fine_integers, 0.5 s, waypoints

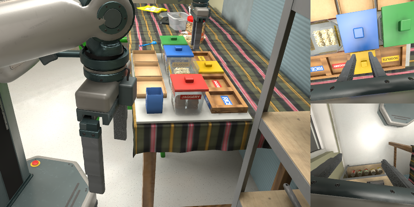R 548 -442 245, 0 0 -100, 0 100 0, 128. L 661 429 155, 0 -1 -100, -27 96 -1, 40. Base. Camera 682 -825 607, -12 84 -52, 98 17 4
54781,-44171,24482,3,-31396,-9,12800,66144,42880,15491,4210,-31095,101,4025,0,0,0

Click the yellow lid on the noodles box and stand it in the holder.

54717,-44158,24523,4,-31393,-23,12800,72936,44761,8795,4226,-31194,27,4025,4,0,2
